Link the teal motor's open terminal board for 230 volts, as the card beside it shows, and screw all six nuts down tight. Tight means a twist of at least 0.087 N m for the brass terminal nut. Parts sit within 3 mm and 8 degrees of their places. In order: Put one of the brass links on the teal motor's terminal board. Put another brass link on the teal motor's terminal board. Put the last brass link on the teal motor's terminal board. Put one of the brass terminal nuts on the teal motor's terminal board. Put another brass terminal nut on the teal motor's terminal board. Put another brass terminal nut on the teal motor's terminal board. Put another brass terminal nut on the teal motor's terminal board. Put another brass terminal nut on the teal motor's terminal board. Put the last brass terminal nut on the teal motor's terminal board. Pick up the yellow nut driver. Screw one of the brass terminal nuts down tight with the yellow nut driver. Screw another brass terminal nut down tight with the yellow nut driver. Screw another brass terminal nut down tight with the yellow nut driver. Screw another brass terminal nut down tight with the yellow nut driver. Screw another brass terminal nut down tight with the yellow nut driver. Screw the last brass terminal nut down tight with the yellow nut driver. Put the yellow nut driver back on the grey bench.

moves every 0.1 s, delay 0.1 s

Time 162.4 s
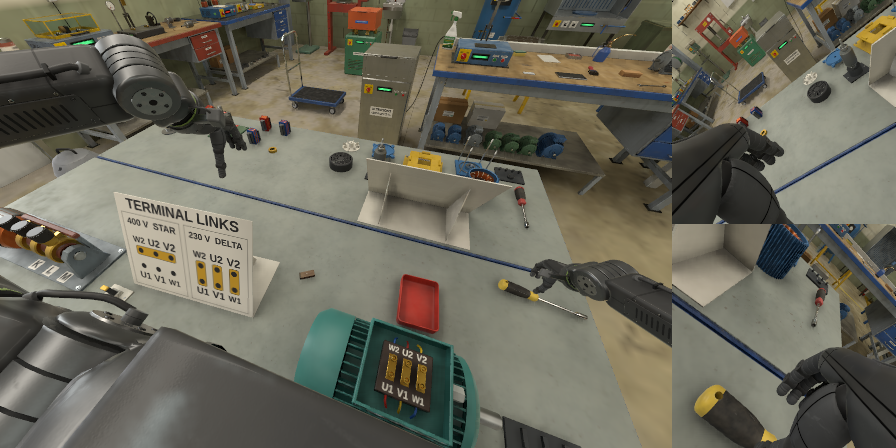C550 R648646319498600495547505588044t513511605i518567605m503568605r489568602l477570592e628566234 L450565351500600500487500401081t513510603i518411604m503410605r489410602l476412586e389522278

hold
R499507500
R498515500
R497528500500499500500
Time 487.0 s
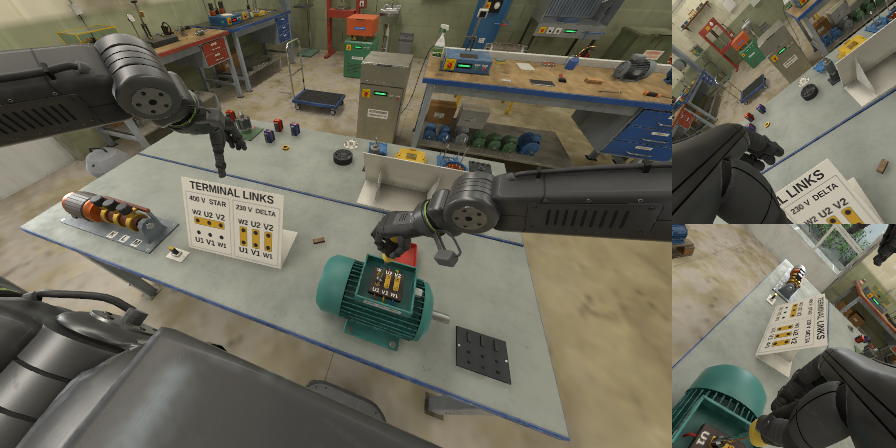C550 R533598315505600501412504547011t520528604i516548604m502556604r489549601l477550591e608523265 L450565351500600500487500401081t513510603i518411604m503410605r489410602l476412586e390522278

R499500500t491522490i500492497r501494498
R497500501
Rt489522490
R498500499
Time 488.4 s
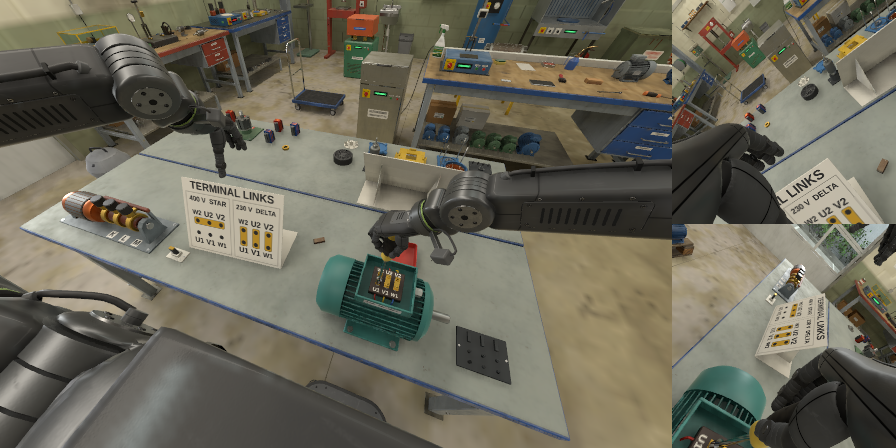C550 R532598316505600501412504547016t520525604i516549604m503558604r488551602l477553591e607523267 L450565351500600500487500401081t513510603i518411604m503410605r489410602l476412586e390522278

Rt495486500i500515501m500511500r500515500l499515500
Rt495484500i501518501m500514501r501515501l500518500
Rt496489500m500509501r501512500
Rt497495500i501507500m501503500r501507500l501506500
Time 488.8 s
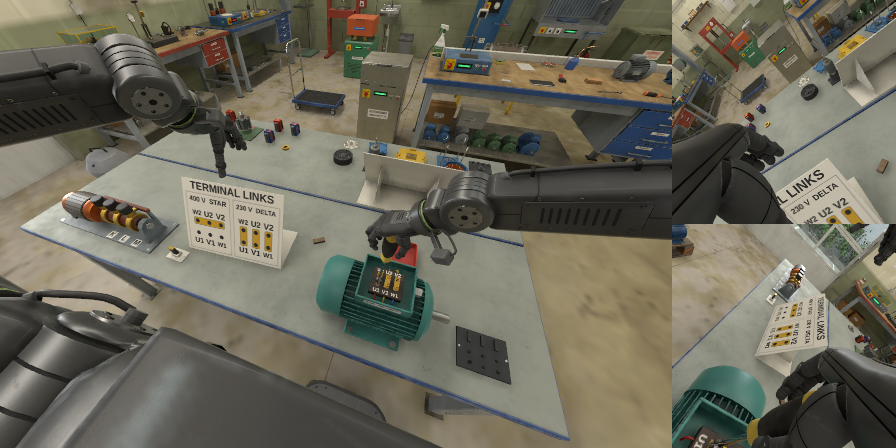C550 R532598316505600501412504547040t516513604i517563605m503568605r488564602l476566592e607523266 L450565351500600500487500401081t513510603i518411604m503410605r489410602l476412586e390522278

Rm501499500
hold
Ri500501500m500499500
hold
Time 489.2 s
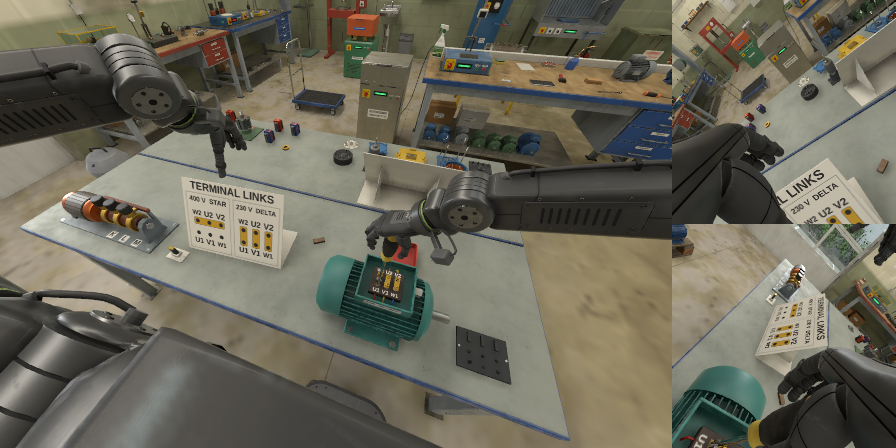C550 R532598316505600501412504547050t513508604i518570605m504571605r489571602l477573592e607523266 L450565351500600500487500401081t513510603i518411604m503410605r489410602l476412586e390522278

hold
R503500499502500501500t500506500i500494500m500495500r500495500l500496500
R504499499503500502500
R504499499503500502500m500495500r500495500l500496500
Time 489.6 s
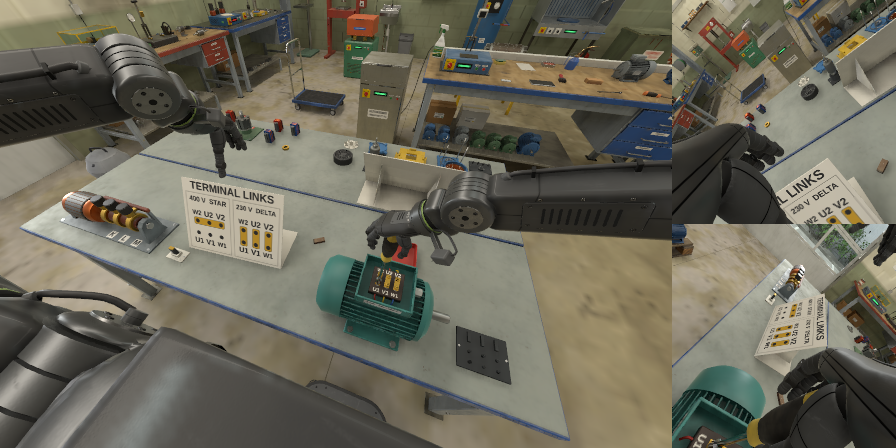C550 R533598316505600502412503547045t513510604i518568605m504568605r489569602l477570592e607523266 L450565351500600500487500401081t513510603i518411604m503410605r489410602l476412586e390522278

Rt500504500i500495500m500495500r500495500l500496500
Rt500504500i500496500m500495500r500495500l500496500
Rt500504500i500496500m500495500r500495500l500496500
Rt500504500i500496500m500495500r500495500l500496500
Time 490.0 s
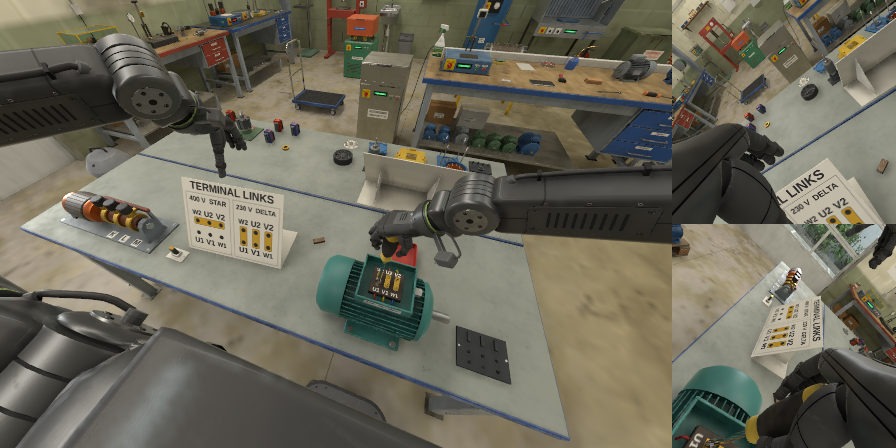C550 R533598316503600504412501547033t513516604i518561605m504562605r489563602l477565592e608523265 L450565351500600500487500401081t513510603i518411604m503410605r489410602l476412586e390522278

Rt500504500i500496500m500495500r500495500l500496500
Rt500504500i500496500m500495500r500495500l500496500
Rt500499500i500496500m500500499r500495500l500496500
Ri500496500m500501499r500495500l500495500
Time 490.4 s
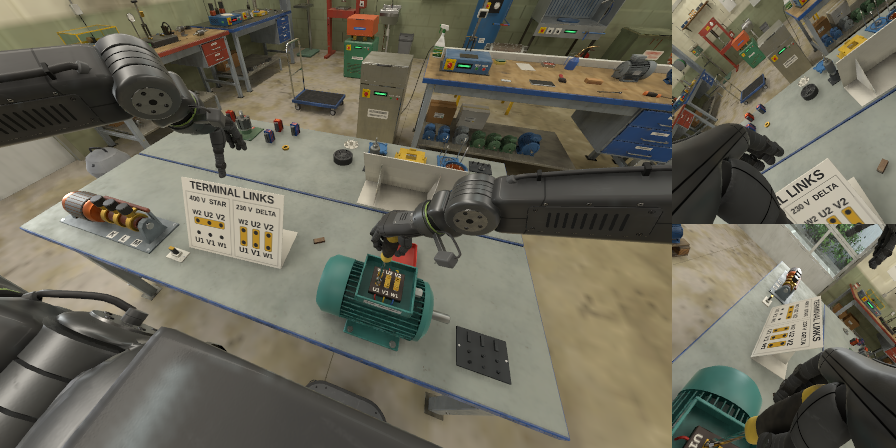C550 R533598316503600504412501547027t513518605i518557605m504558606r489556602l477560592e608523265 L450565351500600500487500401081t513510603i518411604m503410605r489410602l476412586e390522278

R501500498i500496500r500495500l500495500
Ri500496500r500495500l500495500
Ri500495500r500495500l500495500
R501499498t500507499i500498499m500499500r500501500l500498500
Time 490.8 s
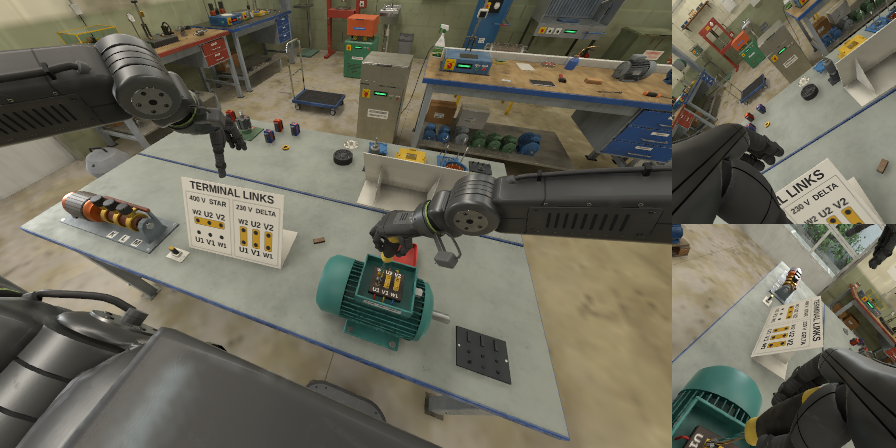C550 R533598316503600504412501547028t513516605i518553605m504559605r489550602l477554592e608523265 L450565351500600500487500401081t513510603i518411604m503410605r489410602l476412586e390522278

R501498499t501516497i500496498m500497500
R501496499t501517497i500496498l500501500e500497499
R501493499i500492498m500497499e499496499
R500488498t501515496i499489497m500495498e500494497
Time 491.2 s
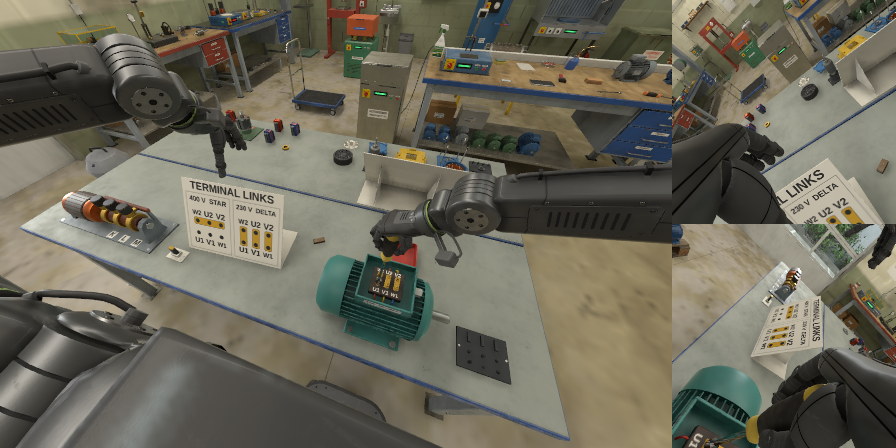C550 R533598316503600504412501547024t513520604i518554605m503560605r489552602l477553592e608523265 L450565351500600500487500401081t513510603i518411604m503410605r489410602l476412586e390522278

R501484498500497500500t501517495i499487496m500493498
R503487503500484500500i499488496
R506493508499469500500t502520493i499487495
R507497511499458501500t502523492i499486494m501492497
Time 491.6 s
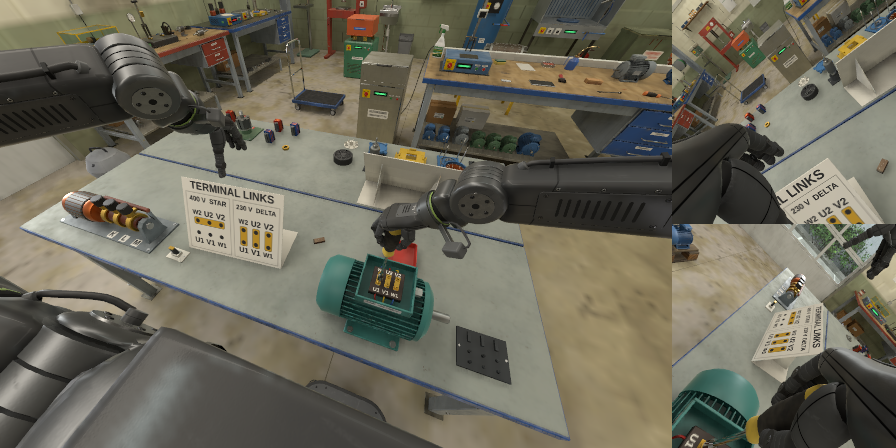C550 R534593317503600505408501539023t513521604i518553605m503559605r489552602l477553592e610523264 L450565351500600500487500401081t513510603i518411604m503410605r489410602l476412586e390522278

R508499511499453501500t502525491i499484494e493543520
R506499510500452501500m501491497e484533523
R505499509500455501500e477522525
R502499505500468501500
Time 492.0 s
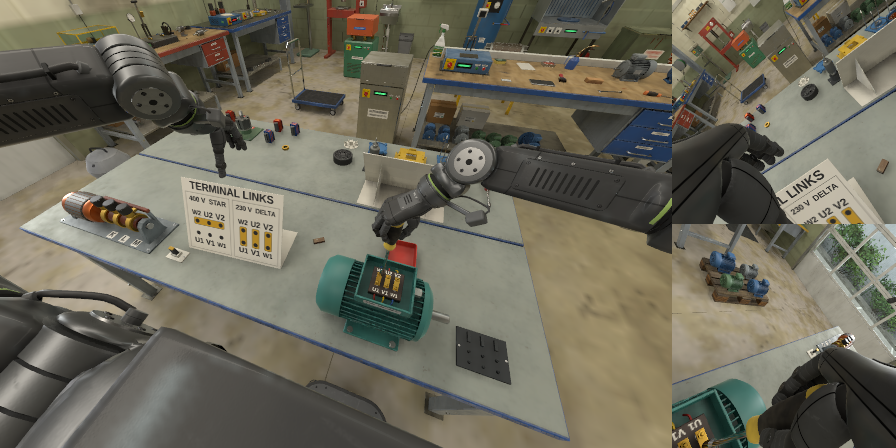C550 R536593320501600504400501493022t513521604i517553605m504559605r489552602l477553592e608538270 L450565351500600500487500401081t513510603i518411604m503410605r489410602l476412586e389522278

R501499501500483500500
hold
hold
hold
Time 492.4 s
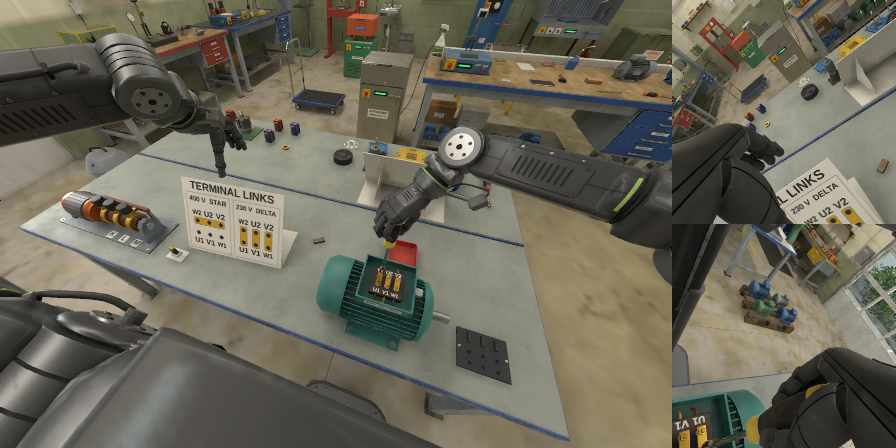C550 R536593322499600504406500465022t513521604i517553605m504559605r489552602l477553592e604541274 L450565351500600500487500401081t513510603i518411604m503410605r489410602l476412586e390522277

hold
hold
R502504498502500501500
R503509497503500503500
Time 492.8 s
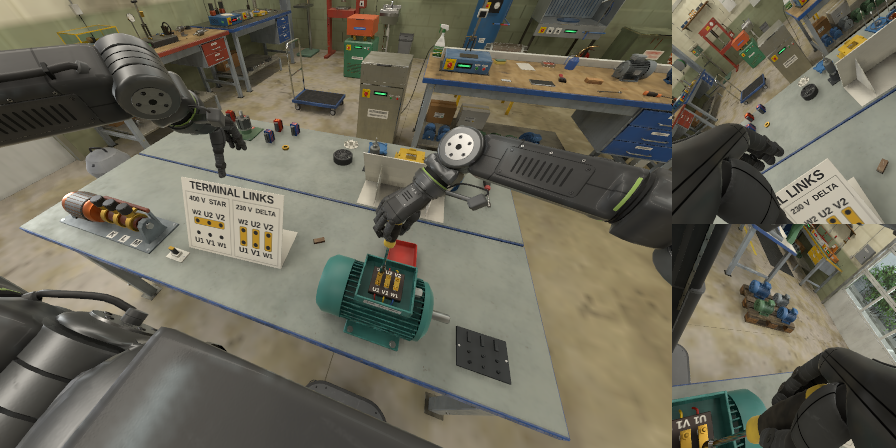C550 R536593322499600504406500465022t513521604i517553605m504559605r489552602l477553592e604541274 L450565351500600500487500401081t513510603i518411604m503410605r489410602l476412586e390522278

R504511496
R503509497501504502500
R500504498501522500500
R498502498500543500500e517482482
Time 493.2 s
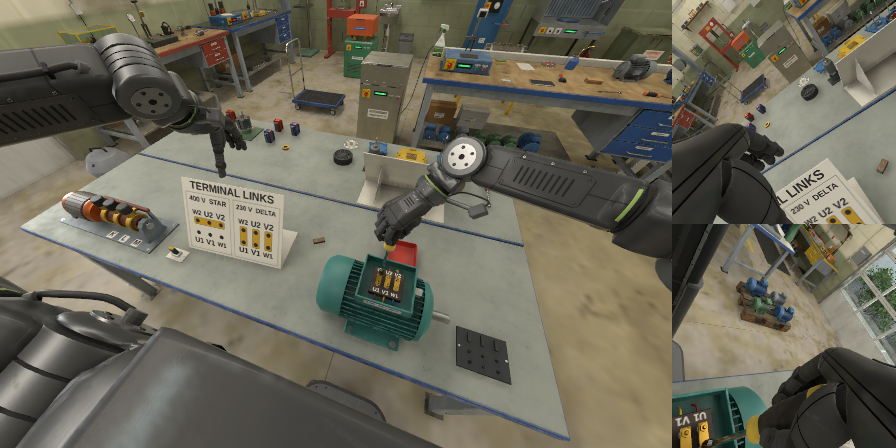C550 R537596322496600506405499468022t513522604i517553605m504559605r489552602l477553592e606544273 L450565351500600500487500401081t513510603i518411604m503410605r489410602l476412586e390522278

R497502498500558500500
R496502498500562500500e504447483
R496502498501556501500e486433491
R497501498501548502500e470429497
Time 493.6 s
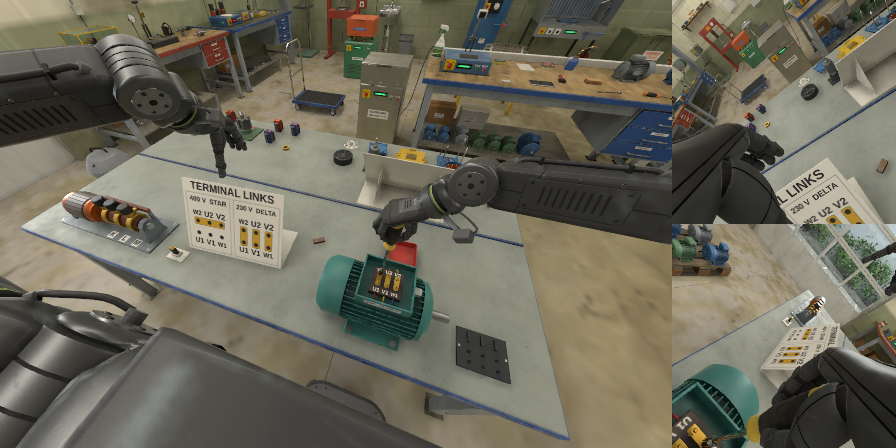C550 R536597323503600507405501531022t512522604i517553605m504559605r489552602l477553592e610534267 L450565352500600500487500401081t513510603i518411604m503410605r489410602l476412586e390522278

R498502498500541502500e474452500
R498502498499543501500e487486504
R498502500500551500500
R499501503501561500500
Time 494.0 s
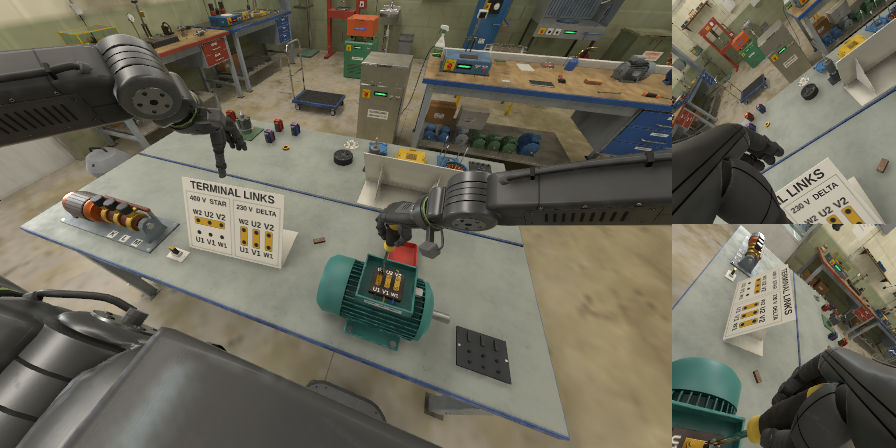C550 R535597322505600504433501574022t512522604i517553605m504559605r489552602l477553592e604516266 L450565352500600500487500401081t513510603i518411604m503410605r489410602l476412586e390521278

R500501505502566500500e474512527
R499501505502567500500e458500530
R499501504502567500500e445492530
R499501503501567499500e431478525
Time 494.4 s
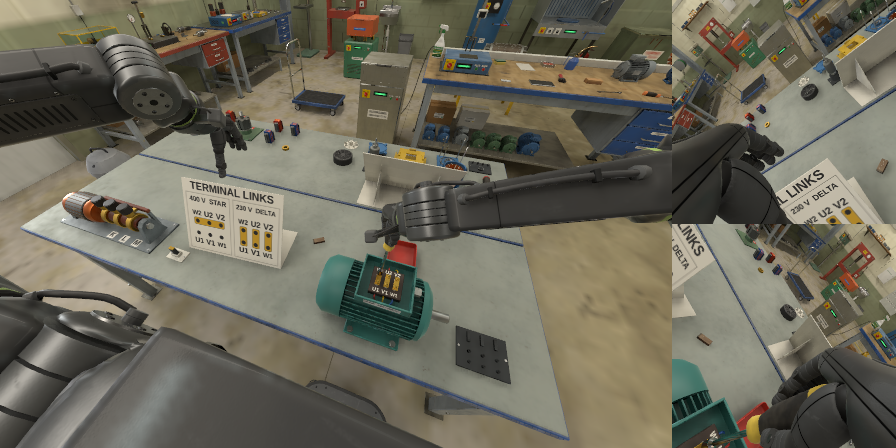C550 R534597324507600500503500600022t512522604i517553605m504559605r489552602l477553592e597519274 L450565352500600500487500401081t513510603i518411604m503410605r489410602l476412586e389521278

R501501503501568499500t504525491m500491496r500499500e423472518
R502498502501558498500e435478511
R502491501501537498500e458484503
R502488499501507499500e485485495
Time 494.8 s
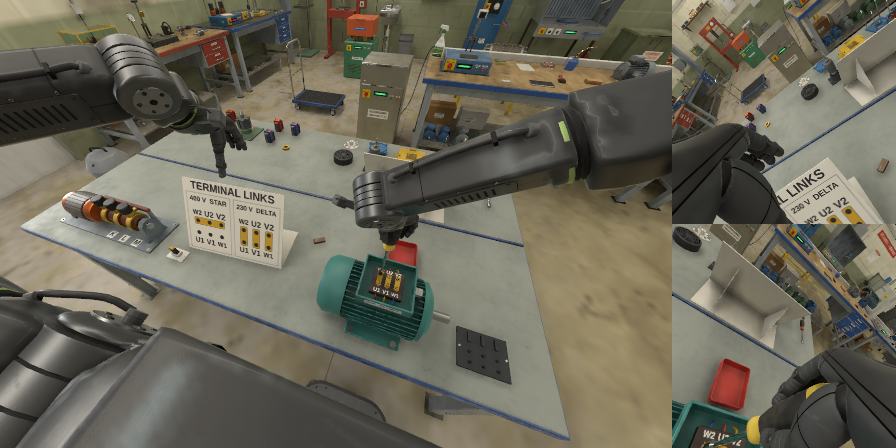C550 R535596325505600495569500572022t513522604i517553605m503559604r489552602l477553592e576511280 L450565351500600500487500401081t513510603i518411604m503410605r489410602l476412586e391521278

R502489497500474500500e512487489
R501494494500451500500e538496486
R499497492500438500500e563517486
R500498492501434500500e570526483
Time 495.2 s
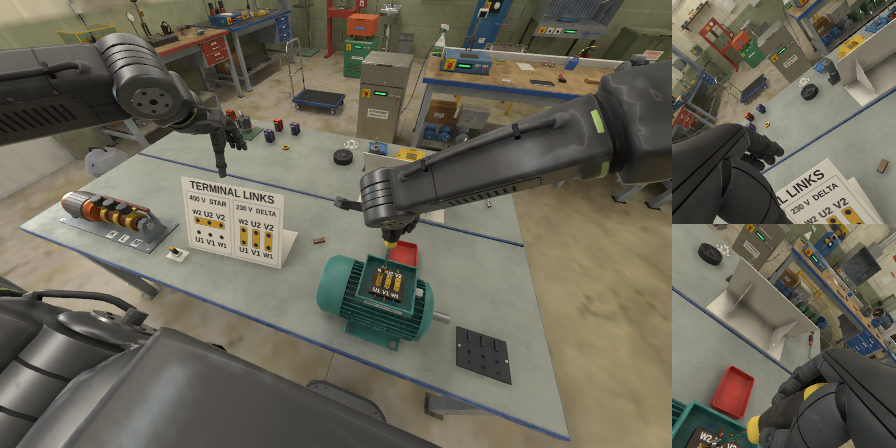C550 R535593324507600497545499589022t514521604i517553605m503559604r489552602l477553592e576507277 L450565351500600500487500401081t513510603i518411604m503410605r489410602l476412586e390521278

R502499494501433500500e566524477
R503499495501434500500e551513474
R503499494500435501500e535502474
R502498494500439501500e519493480
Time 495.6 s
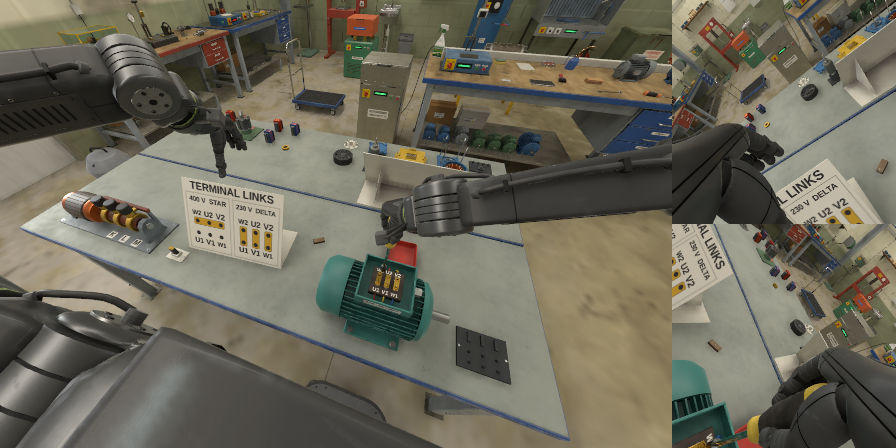C550 R535594323508600502469500595022t514521604i517553605m503559604r489552602l477553592e597514270 L450565351500600500487500401081t513510603i518411604m503410605r489410602l476412586e389522278

R502497496500446501500e516503487
R502496499501453502500e525530494
R503498500501456502500t501524491m501491497e533558499
R505499499500451502500
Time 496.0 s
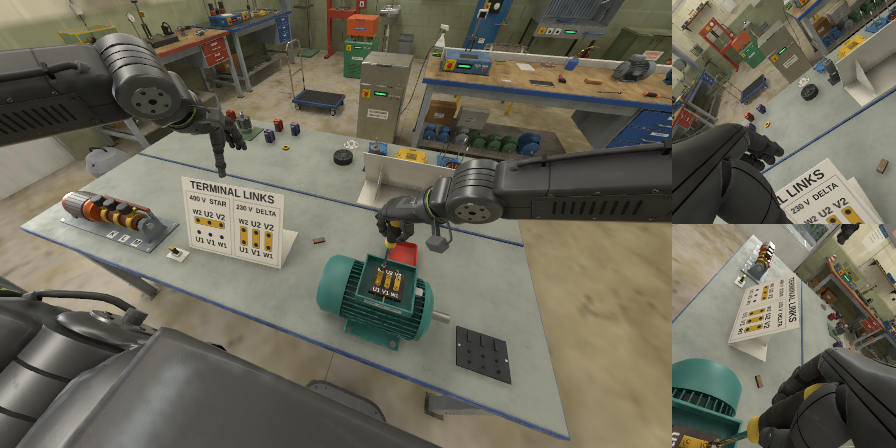C550 R535593322505600506419501559022t514521604i517553605m503559604r489552602l477553592e605515265 L450565351500600500487500401081t513510603i518411604m503410605r489410602l476412586e390522278

R507500498500443501500
R506499498499437502500
R504498498499436502500e481537526
R501498498499453502500e480519522
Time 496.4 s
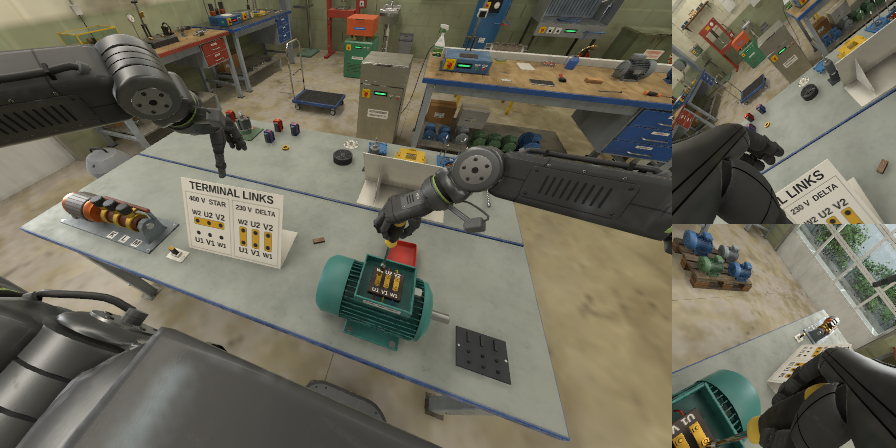C550 R536593322501600507400501506022t513521604i517553605m504559604r489552602l477553592e610537267 L450565351500600500487500401081t513510603i518411604m503410605r489410602l476412586e389522278

R499498498500474502500
R500499498
R501499498500498500500
R502499498
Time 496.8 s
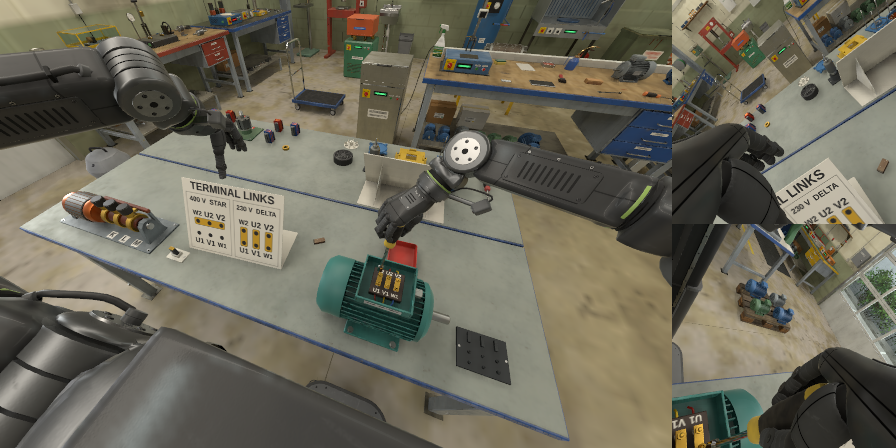C550 R537594321496600506406498465022t513521604i517553605m504559604r489552602l477553592e607543272 L450566351500600500487500401081t513510603i518411604m503410605r489410602l476412586e390522277

hold
hold
R500504498499500499500
R500509497499500498500
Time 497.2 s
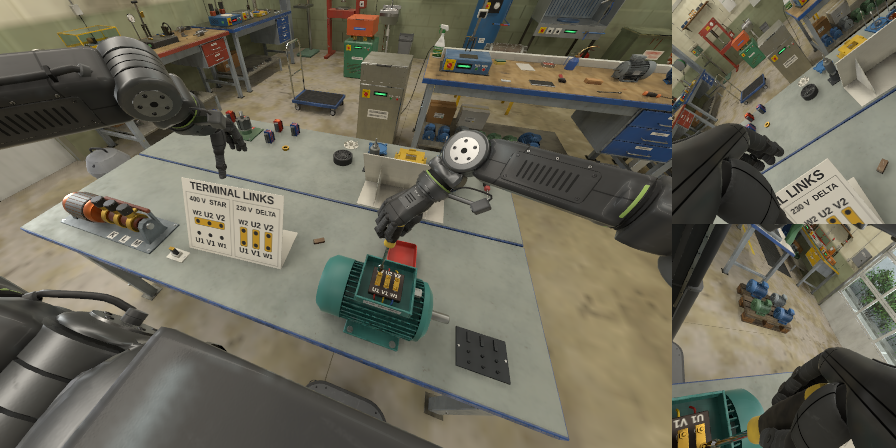C550 R537594322496600506406499465022t513521604i517553605m504559604r489552602l477553592e606543273 L450566351500600500487500401081t513510603i518411604m503410605r489410602l476412586e389522278

R501511497499500498500
R501508498499503499500e498499501
R500505498500520499500
R498502498500541499500
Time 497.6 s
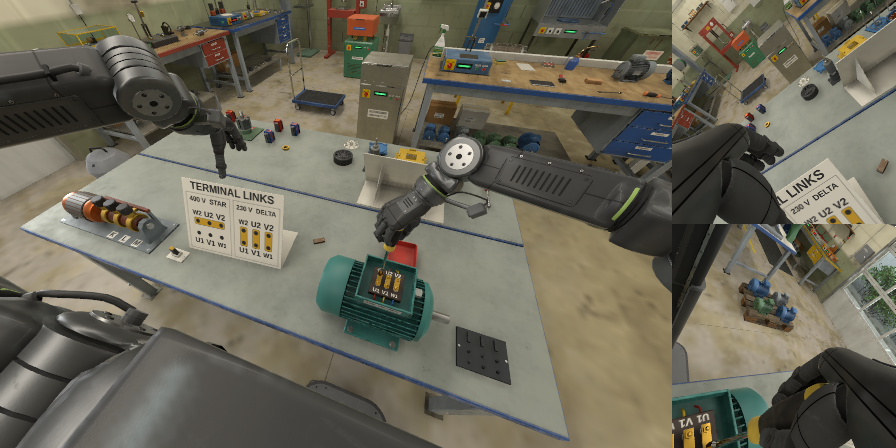C550 R537596321498600505406500467022t513521604i517553605m504559604r489552602l477553592e605543273 L450565351500600500487500401081t513510603i518411604m503410605r489410602l476412586e390521278

R497501497500557500500e518470478
R496501498501562501500r500496499
R496500499501558501500
R496500499501551501500
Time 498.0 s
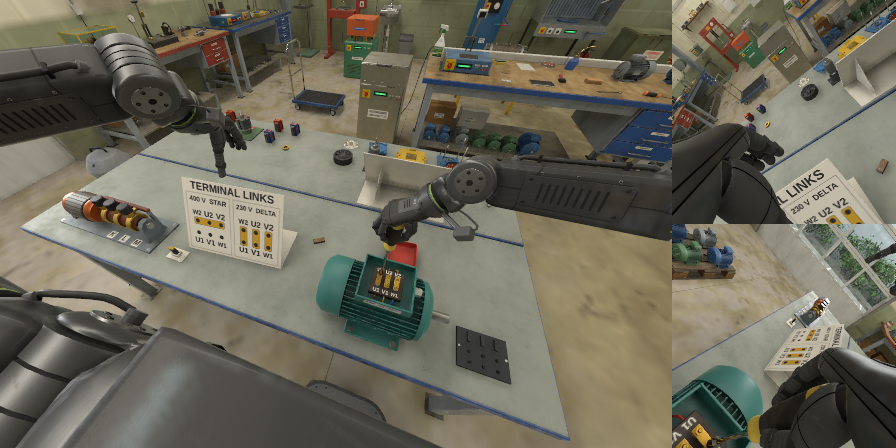C550 R536597322503600505402502521022t512521604i517553605m504559604r489551602l477553592e610533268 L450565351500600500487500401081t513510603i518411604m503410605r489410602l476412586e390521278

R497501498500546501500t503525491r501500500e478455499
R497501498500548501500e488484503
R498501500500556501500
R499500504502563501500
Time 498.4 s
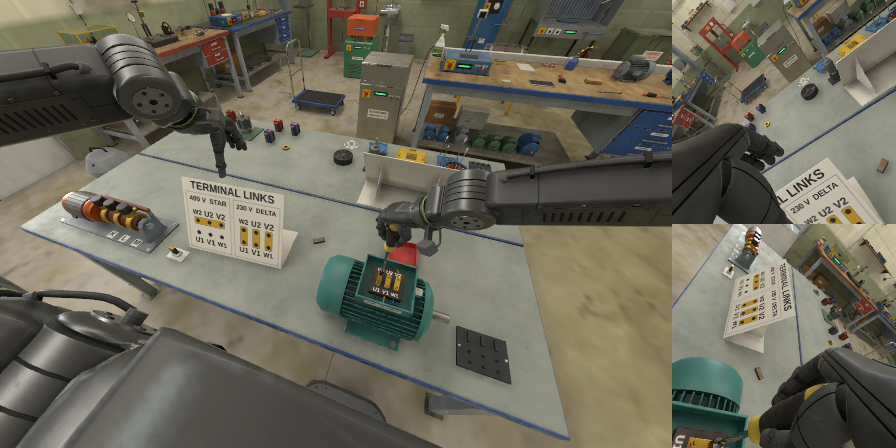C550 R535597321505600501436502577022t513521604i517553605m504559604r490551602l477553592e605517266 L450565352500600500487500401081t513510603i518411604m503410605r489410602l476412586e390521278

R500500506502567500500m500492498r500498499e471508527
R499500505502567500500e457498530
R499500504501567499500e443487529
R499500503501566499500e429472522
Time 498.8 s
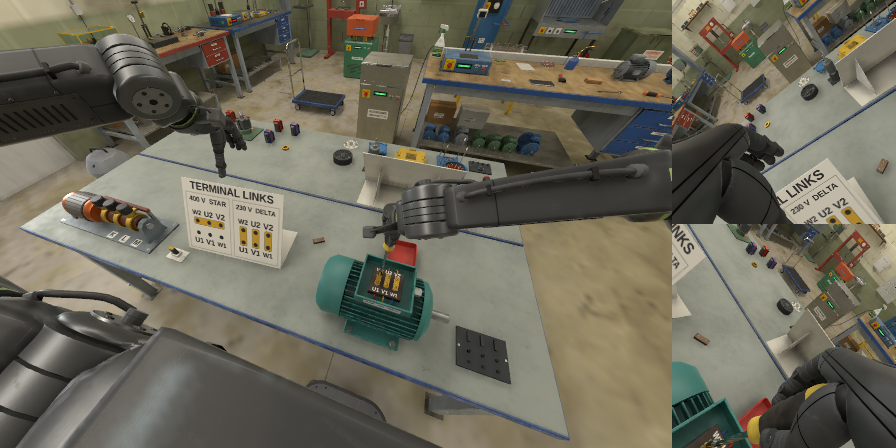C550 R534597324504600498509501600022t513521604i517553605m503559604r490551602l477553592e596520274 L450565352500600500487500401081t513510603i518411604m503410605r489410602l476412586e389521278

R501500502500566498500e421466515
R502495501501551498500e437472507
R503488500e462479499
R502487498501496499500e492483491
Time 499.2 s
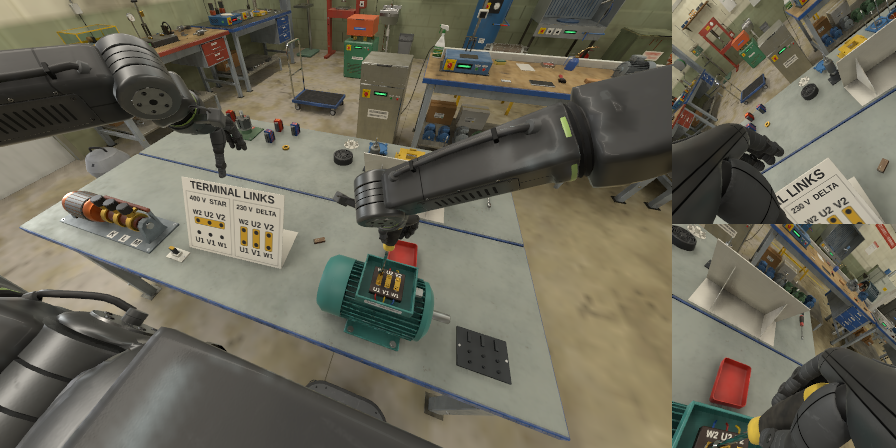C550 R535596325503600496571501571022t513521604i517553605m503559605r490551602l477553592e575510279 L450565351500600500487500401081t513510603i518411604m503410605r489410602l476412586e391521278

R501490496500466500500e519488487
R500495493499446500500e550508488
R500497493500436500500e566519485
R500499493500434500500e564521481
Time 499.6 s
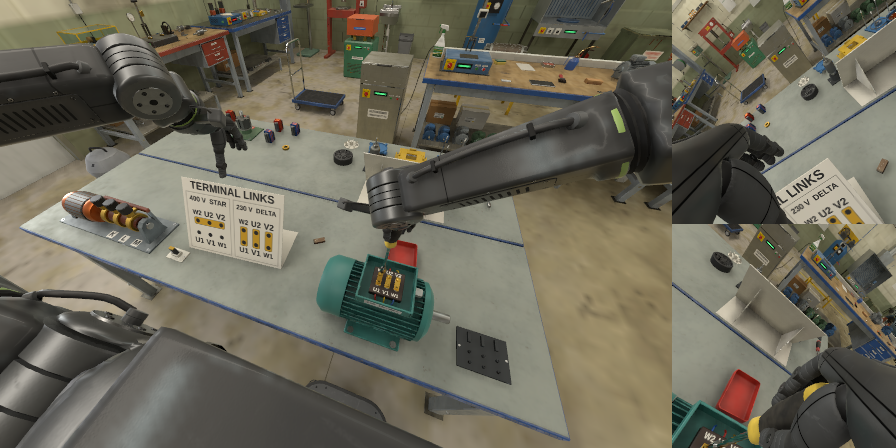C550 R535593324504600497540501592022t513521604i517553605m503559605r490551602l477553592e578506276 L450565351500600500487500401081t513510603i518411604m503410605r489410602l476412586e390521278

R501499494501433500500e552514477
R501499494500436500500e540507477
R502499494500440501500e525498480
R503498495500445501500e517498485
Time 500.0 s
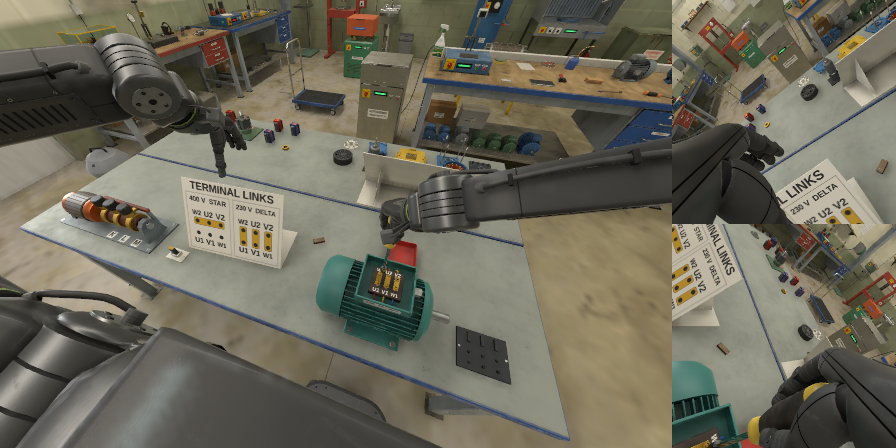C550 R534593322506600500464502593022t513521604i517553605m503559605r490551602l477553592e596511269 L450565351500600500487500401081t513510603i518411604m503410605r489410602l476412586e389522278

R503497497501450502500e523517491
R503497499501454502500e533545497
R504498499501454502500
R506499498500448501500
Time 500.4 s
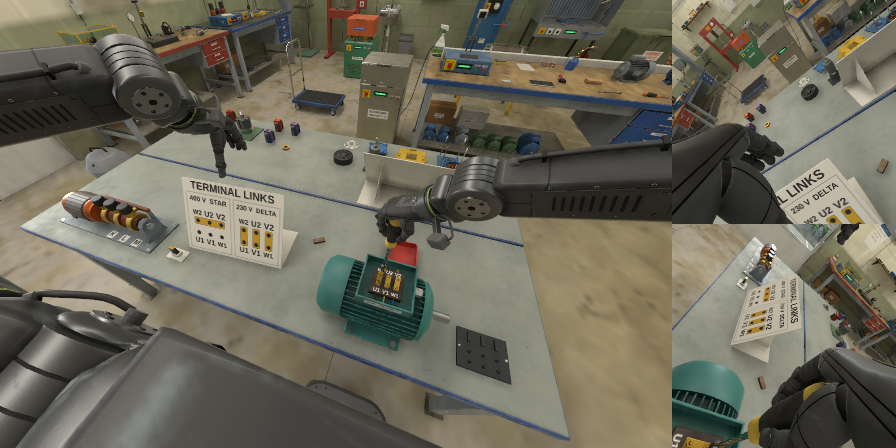C550 R535593322505600503419502558022t513521604i517553605m503559605r490551602l477553592e605516265 L450565351500600500487500401081t513510603i518411604m503410605r489410602l476412586e390522278

R506499497500441501500
R505499497499435501500e492550522
R503498498499438502500e481535525
R501498498499456502500
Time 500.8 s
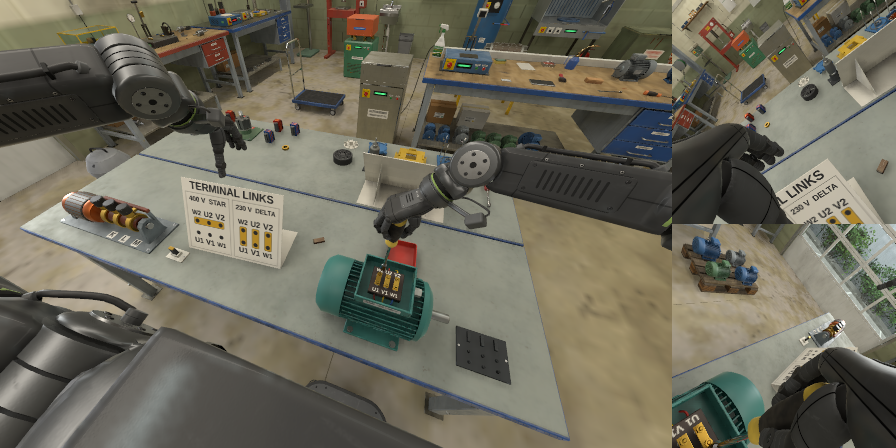C550 R537593321502600505400502493022t513521604i517553605m503559605r490551602l477553592e609536268 L450565351500600500487500401081t513510603i518411604m503410605r489410602l476412586e389522278

hold
hold
hold
hold
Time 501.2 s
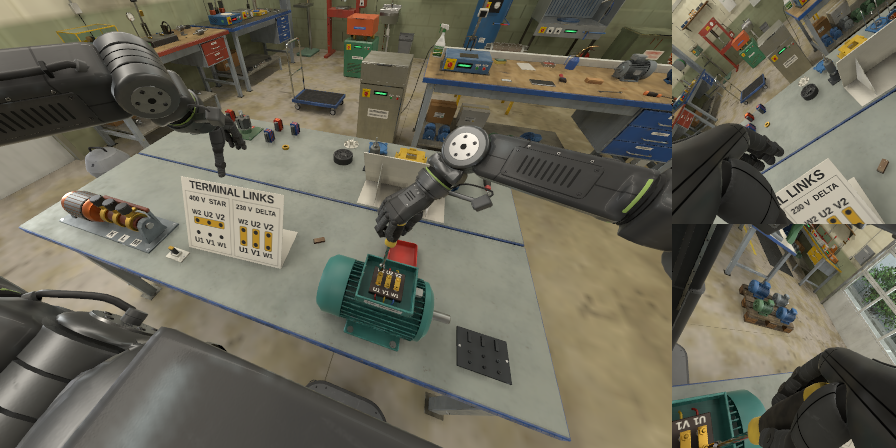C550 R537592321499600504406500465022t513521604i517553605m503559605r490551602l477553592e606541273 L450565351500600500487500401081t513510603i518411604m503410605r489410602l476412586e390521277

hold
R500501499
R500506500499500500500
R500511500498500499500
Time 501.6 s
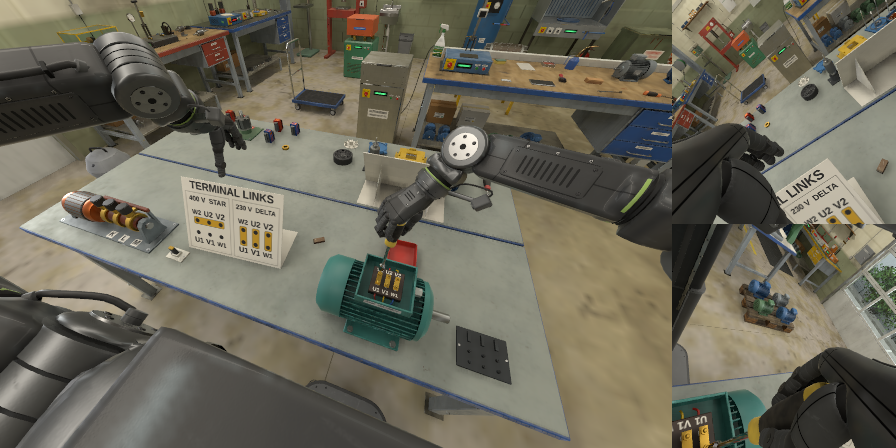C550 R537592321499600504406500465022t513521604i517553605m503559605r490551602l477553592e605541273 L450565351500600500487500401081t513510603i518411604m503410605r489410602l476412586e390521278

R501512499
R501509498499504500500t501524492i500484494m501491497
R500505497500522500500e511495490
R498502497500543500500e519483481
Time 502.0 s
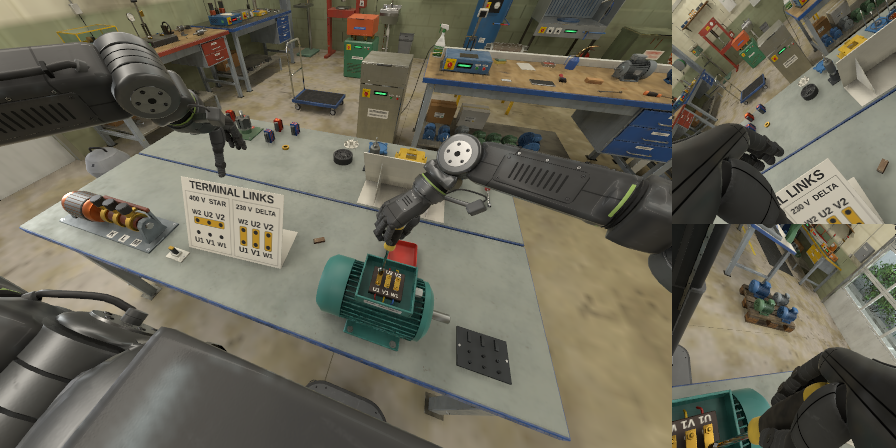C550 R537596322499600502406500466022t513521604i518553605m503559605r490551602l477553592e605543274 L450565351500600500487500401081t513510603i518411604m503410605r489410602l476412586e390521277

R497501497500559500500
R497500498500564501500t503524492i497488495r500498499e510455480
R496500499501557501500e493441488
R496500500501548502500e475431495
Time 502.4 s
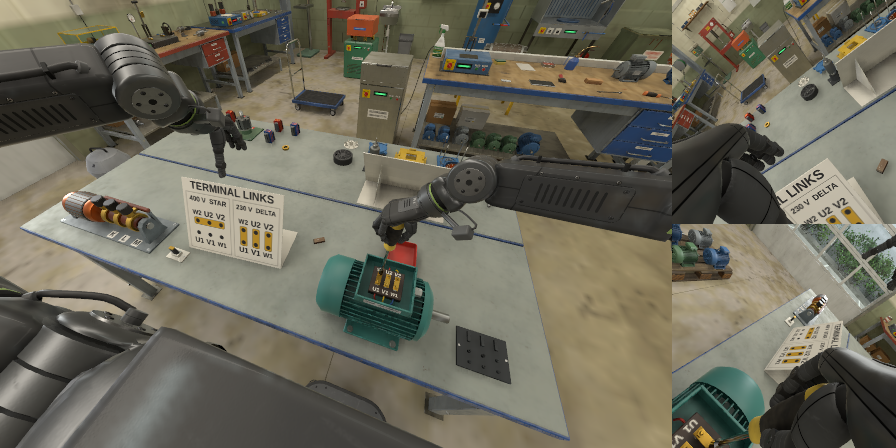C550 R536597322503600502405502532021t512521604i518551605m503559604r489551602l477553592e610534268 L450565351500600500487500401081t513510603i518411604m503410605r489410602l476412586e389522278

R497500499500542501500e469441499
R498501498499543501500e483474501
R498501499500549500500e498507506
R499500502502556500500
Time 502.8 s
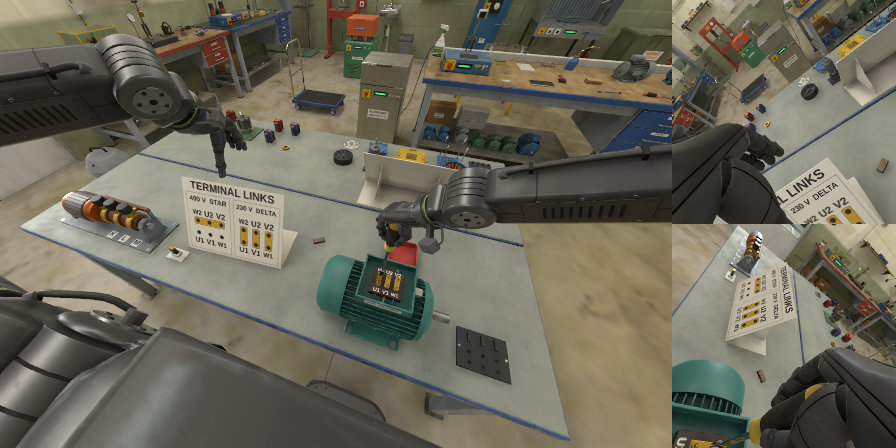C550 R535597322503600500434502575021t512521604i517551605m503559604r489550601l477553592e603515266 L450565352500600500487500401081t513510603i518411604m503410605r489410602l476412586e390521278

R501500505503562500500
R500500505503565501500e468505527
R499500505502566500500e454495529
R499500504501567499500e439482527
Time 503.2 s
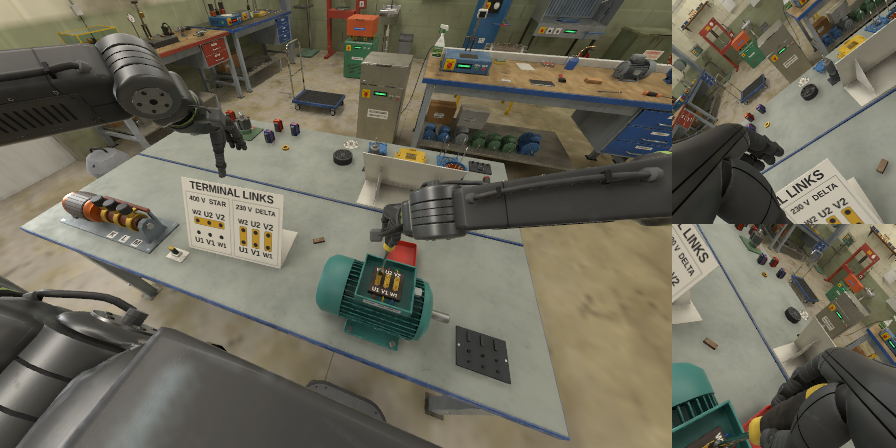C550 R534597323502600499501501600021t512521604i517551605m503559604r489550601l477553592e598520272 L450565352500600500487500401081t513510603i518411604m503410605r489410602l476412586e389521278

R500500502500567499500e426470520
R502497501501559498500e426467511
R503491500501539498500
R502487499501510499500e481482495
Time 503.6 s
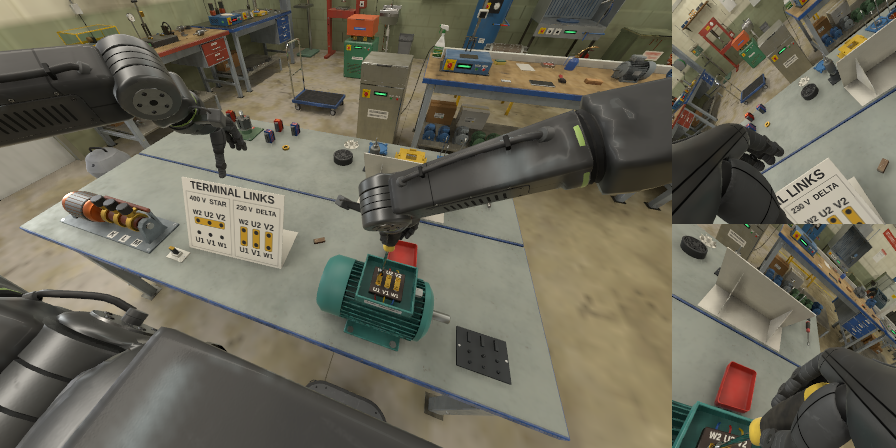C550 R535597324501600498568501573021t512521604i517551605m503559604r489550601l477553592e578512279 L450565351500600500487500401081t513510603i518411604m503410605r489410602l476412586e390521278

R501488497500477500500i500486494e515491490
R501493495500452500500e541502487
R500497493500439500500e557513484
R500498493500434500500e559515480
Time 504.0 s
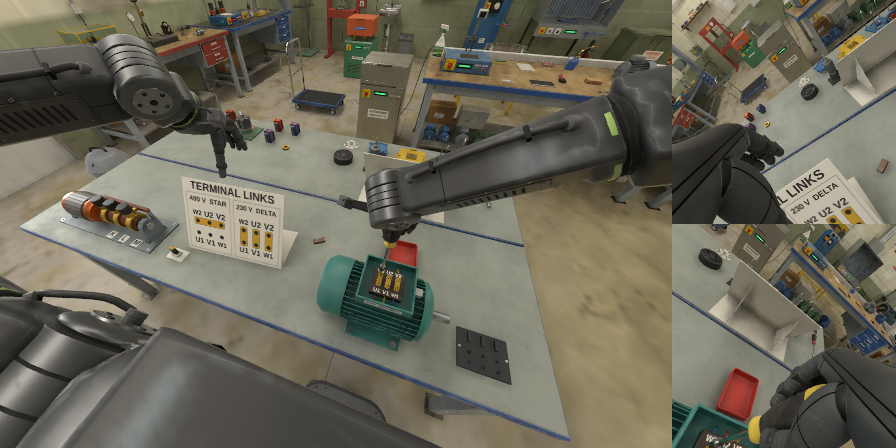C550 R535594324502600498546500589021t513521604i519551604m503559604r489551601l477553592e578507276 L451565351500600500487500401081t513510603i518411604m503410605r489410602l476412586e390521278

R501498494500433500500e553511476
R501498494501435500500e542506476
R502499494501442501500e528500479
R502499494500448501500e513493485
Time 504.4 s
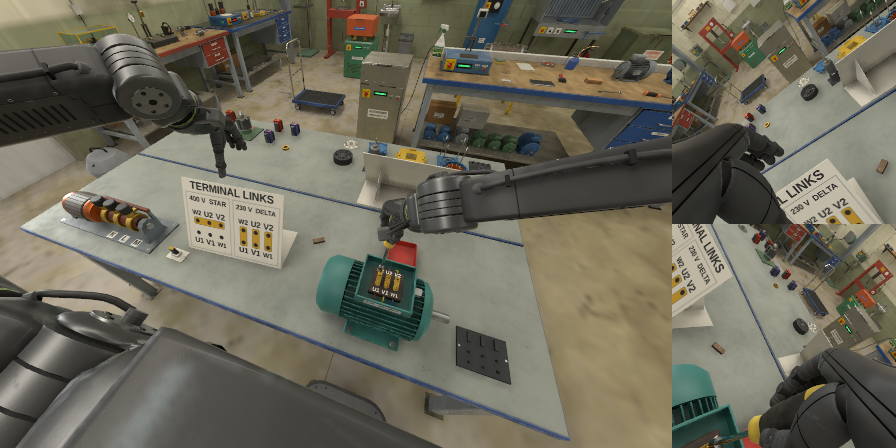C550 R534593322503600500471501596021t513521604i519551604m503559604r489551601l477553592e596511269 L450565351500600500487500401081t513510603i518411604m503410605r489410602l476412586e390522278

R503498497500453501500e511500490
R502497499501457501500e524526496
R502497500501459502500e537555499
R504498498500457502500
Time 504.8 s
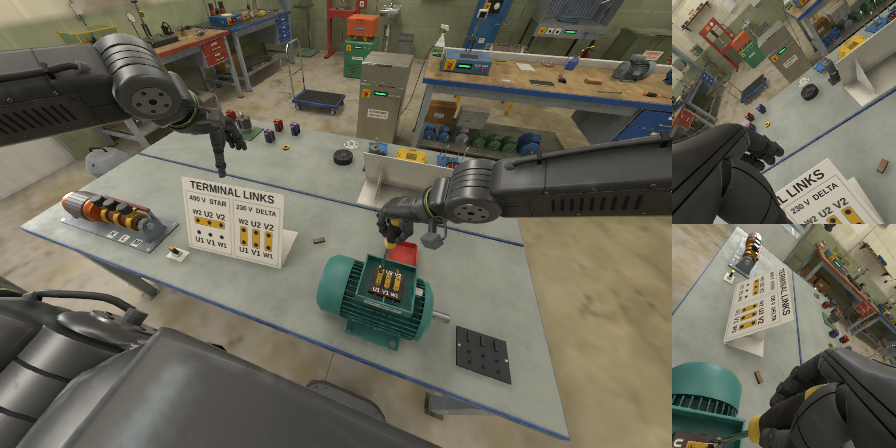C550 R535593322503600502425501567021t513521604i519551604m503559604r489551601l477553592e602512265 L450565351500600500487500401081t513510603i518411604m503410605r489410602l476412586e390522278

R507499497500450501500
R506499497500442501500
R504499498500436501500t503525492e488548524
R502499498499438501500e476529528
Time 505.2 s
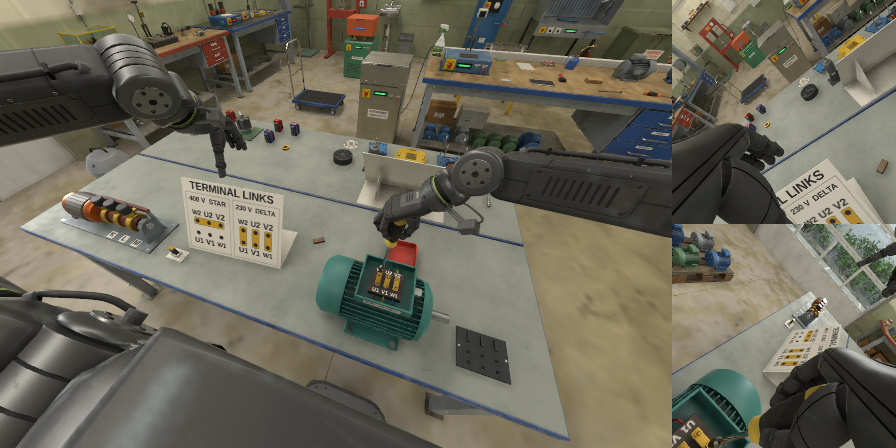C550 R536593322502600503402502522021t513521604i519551604m503559604r489551601l477553592e610533267 L450565351500600500487500401081t513510603i518411604m503410605r489410602l476412586e389522278

R501499499499456502500
hold
hold
hold
